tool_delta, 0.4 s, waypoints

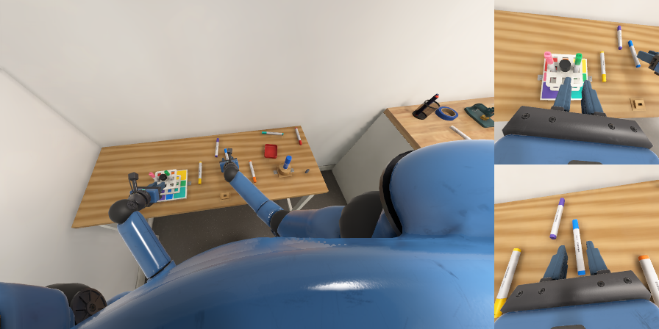R -114 814 523, -20 62 76, 97 0 25, 38. L -397 683 301, -2 71 71, 100 2 0, 23. Base. Camera 872, 0 86 52, 100 0 0

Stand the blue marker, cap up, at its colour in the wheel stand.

R500500500 L496503496499499497500
